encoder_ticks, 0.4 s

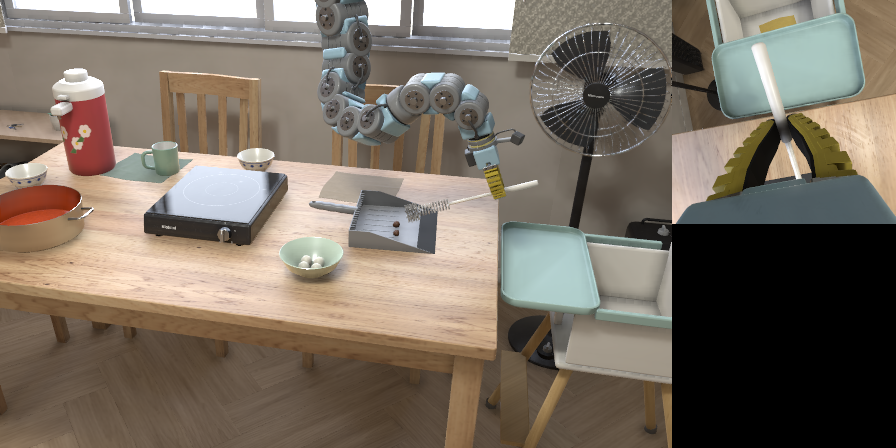R joints -56 5 14 31 46 -37 -11, 354 453 143, -2 39 -92, 100 4 0, 10. Torso joints 313. Base. Camera 1860 350 819, -87 -18 -46, -20 98 0
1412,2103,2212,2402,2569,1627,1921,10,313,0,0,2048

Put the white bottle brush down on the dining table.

1399,2117,2272,2381,2687,1628,1864,4,314,0,0,2048
